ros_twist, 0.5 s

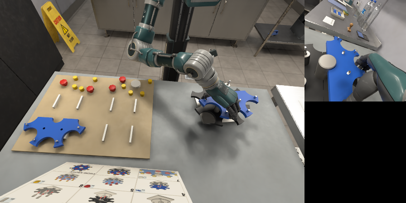R 529 -15 130, 1 19 -98, 65 75 15, 96, tips 26 -25 116, 21 91 126, 2 85 126, -15 90 124, -29 107 100. Base. Camera 808 -357 611, -58 13 -81, 17 98 4

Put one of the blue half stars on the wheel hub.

twist: {linear: {x: 0.000, y: -0.001, z: -0.011}, angular: {x: 0.00, y: 0.00, z: 0.00}}
gripper: {position: 0.084}
thumb: {thumb_x: 0.000, thumb_y: 0.000, thumb_z: 0.000}
index: {index_x: 0.000, index_y: 0.000, index_z: 0.000}
middle: {middle_x: 0.000, middle_y: 0.000, middle_z: 0.000}
ring: {ring_x: 0.000, ring_y: 0.000, ring_z: 0.000}
little: {little_x: 0.000, little_y: 0.000, little_z: 0.000}
cmd_vel: {linear: {x: 0.000, y: 0.000}, angular: {z: 0.000}}
